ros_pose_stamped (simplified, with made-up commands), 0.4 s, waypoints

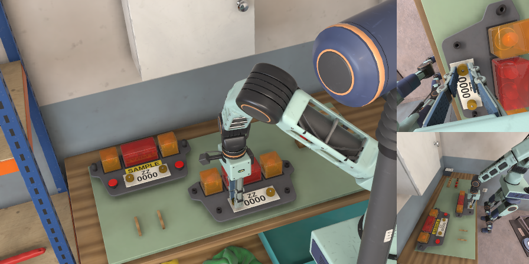R 400 240 72, 1 0 -100, 100 3 1, 24. Base. Camera -565 561 1187, 74 -18 -64, -30 -95 -8
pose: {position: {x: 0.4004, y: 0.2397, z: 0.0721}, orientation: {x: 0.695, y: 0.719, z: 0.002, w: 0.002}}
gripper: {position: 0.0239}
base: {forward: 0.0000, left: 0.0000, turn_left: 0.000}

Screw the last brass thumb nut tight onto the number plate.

pose: {position: {x: 0.4000, y: 0.2407, z: 0.0733}, orientation: {x: 0.936, y: 0.353, z: 0.005, w: 0.003}}
gripper: {position: 0.0144}
base: {forward: 0.0000, left: 0.0002, turn_left: 0.000}
